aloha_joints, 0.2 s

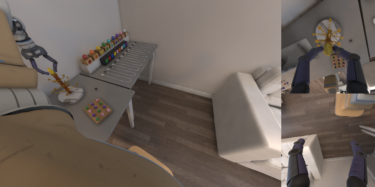R joints -22 139 31 113 -68 39 55, 340 -375 302, 0 0 -100, 0 100 0, 126, tips 0 -74 146, 0 74 147. L joints 139 53 100 50 66 52 -38, 195 751 236, 0 0 -100, 96 -27 0, 24, tips 0 20 146, 0 -20 147. Torso joints 480. Base. Head 32 50. Camera 87 43 585, 54 34 -77, 53 -85 0
[2.427, 0.926, 1.753, 0.867, 1.146, 0.915, -0.661, 0.19, 0.000, 0.020, 0.146, 0.000, -0.020, 0.147, -0.383, 2.422, 0.549, 1.976, -1.183, 0.675, 0.957, 1.00, 0.000, -0.074, 0.146, 0.000, 0.074, 0.147, 0.480, 0.000, 0.000, 0.000, 0.559, 0.873]

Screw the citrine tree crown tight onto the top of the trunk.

[2.427, 0.926, 1.753, 0.867, 1.146, 0.915, -0.661, 0.12, 0.000, 0.017, 0.146, 0.000, -0.015, 0.147, -0.383, 2.422, 0.548, 1.976, -1.183, 0.675, 0.956, 1.00, 0.000, -0.074, 0.146, 0.000, 0.074, 0.147, 0.480, 0.000, 0.000, 0.000, 0.557, 0.873]
